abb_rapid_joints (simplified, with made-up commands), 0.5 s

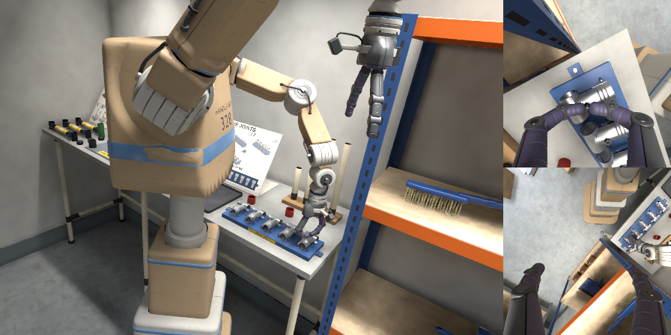R joints 149 12 -121 86 -84 58 61, 364 -189 541, 0 0 -100, 0 100 0, 126, tips 0 -74 146, 0 74 147. L joints 81 -4 -139 65 -41 10 -162, 399 125 48, 0 0 -100, -86 -50 0, 4, tips 0 11 130, 0 -10 130. Torso joints 697. Base. Camera 155 -788 670, 2 92 -39, 99 2 10
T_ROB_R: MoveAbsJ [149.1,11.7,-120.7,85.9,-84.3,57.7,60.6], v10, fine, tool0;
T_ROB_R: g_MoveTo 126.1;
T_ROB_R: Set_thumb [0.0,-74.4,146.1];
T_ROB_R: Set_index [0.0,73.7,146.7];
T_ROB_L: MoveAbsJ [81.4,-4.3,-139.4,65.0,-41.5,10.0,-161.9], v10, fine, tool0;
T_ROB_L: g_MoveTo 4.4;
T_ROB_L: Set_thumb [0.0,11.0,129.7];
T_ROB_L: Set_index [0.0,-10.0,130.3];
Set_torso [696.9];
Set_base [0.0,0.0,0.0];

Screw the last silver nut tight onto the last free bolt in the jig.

T_ROB_L: MoveAbsJ [81.3,-4.3,-139.4,65.0,-41.4,10.0,-161.8], v10, fine, tool0;
T_ROB_L: g_MoveTo 15.9;
T_ROB_L: Set_thumb [0.0,19.2,130.1];
T_ROB_L: Set_index [0.0,-18.0,130.3];
Set_base [0.2,-0.1,0.0];
